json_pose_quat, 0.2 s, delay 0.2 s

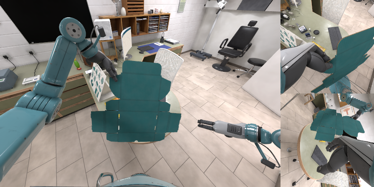R 337 -344 1041, 50 0 -87, 30 94 17, 70, tips 15 4 124, 21 89 126, 4 89 125. L 479 120 1236, -47 -50 -72, -84 0 55, 0, tips 15 -38 124, 21 -49 125, 4 -50 125. Base. Camera 114 1 1496, 72 1 -70, 1 -100 0
{"right": {"position": [0.337, -0.344, 1.041], "rotation": [0.254, 0.168, 0.951, 0.046], "gripper": 0.070, "thumb": [0.015, 0.004, 0.124], "index": [0.021, 0.089, 0.126], "middle": [0.004, 0.089, 0.125]}, "left": {"position": [0.479, 0.120, 1.236], "rotation": [0.370, 0.708, -0.601, -0.020], "gripper": 0.000, "thumb": [0.015, -0.038, 0.124], "index": [0.021, -0.049, 0.125], "middle": [0.004, -0.050, 0.125]}, "base": [0.000, 0.000, 0.000]}

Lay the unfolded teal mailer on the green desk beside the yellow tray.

{"right": {"position": [0.337, -0.344, 1.000]}, "left": {"position": [0.479, 0.120, 1.197], "rotation": [0.372, 0.707, -0.601, -0.020], "thumb": [0.019, -0.067, 0.110], "index": [0.019, -0.032, 0.117], "middle": [0.005, -0.042, 0.121]}}
